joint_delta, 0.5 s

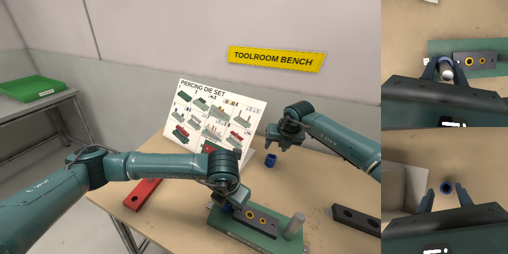R joints 74 24 -73 59 -120 74 37, 670 -196 950, 37 -2 -93, -4 -100 0, 51. L joints 64 17 -81 107 -129 87 55, 422 -28 925, 28 -16 -94, -51 -86 0, 37. Torso joints 442. Base. Camera 116 19 1387, 80 18 -57, 22 -98 0

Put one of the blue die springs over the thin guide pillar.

R498500499499499498500500 L496500497498495496502463
